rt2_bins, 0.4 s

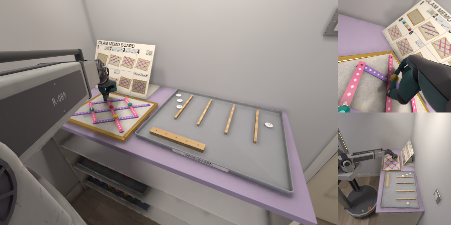R 577 479 41, 0 0 -100, 80 60 0, 2, tips 17 31 104, 18 64 105, 7 32 73, -8 29 65, -17 31 58. Base. Camera 132 -172 458, 69 42 -58, 51 -86 -1

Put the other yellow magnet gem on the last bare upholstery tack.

0 129 128 121 128 128 128 253 128 128 128 128 128 128 128 128 128 128 128 128 128 128 128 128 128 128
